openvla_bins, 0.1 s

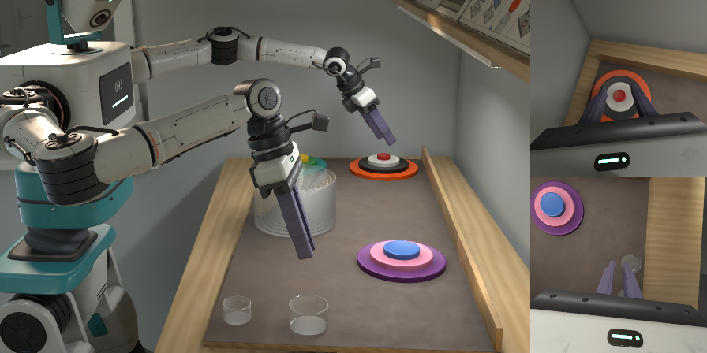R 66 117 1121, 31 92 25, -20 32 -93, 19. L 328 -108 1860, 56 73 40, 28 29 -91, 56. Base. Camera 603, -2 -95 -32

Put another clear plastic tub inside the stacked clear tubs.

128 137 121 127 130 129 37 128 128 128 128 128 128 111 128 128 128
